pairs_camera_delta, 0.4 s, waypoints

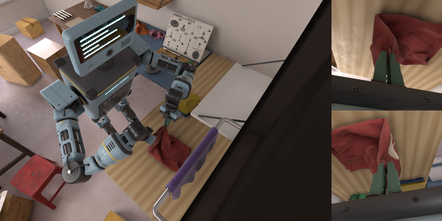R -83 153 992, 20 31 93, -80 -50 33, 5. L 4 81 1071, -20 74 64, 79 51 -34, 4. Base. Camera 1854, -4 -58 -81

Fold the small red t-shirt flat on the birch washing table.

R: grip=+2 | L: rotation rx=+0.1 ry=+0.0 rz=+0.1 grip=-4 | base forward=+0 left=+0 turn_left=+0.0
